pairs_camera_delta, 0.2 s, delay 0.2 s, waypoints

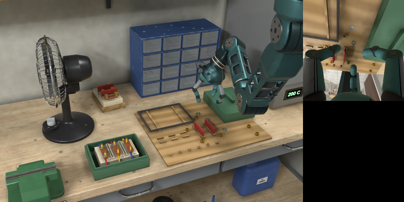R 241 -6 1384, -1 86 51, 100 -1 3, 57, tips 0 -45 151, 28 16 139, -28 16 138. Base. Camera 833, 2 -85 -53

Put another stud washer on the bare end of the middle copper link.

position x=+0 y=+19 z=+11 rotation rx=+0.4 ry=+4.6 rz=+3.0 grip=-22 thumb thumb_x=+0 thumb_y=+19 thumb_z=-14 index index_x=-7 index_y=-4 index_z=-2 middle middle_x=+6 middle_y=-3 middle_z=-2 | base forward=+0 left=+0 turn_left=+0.0
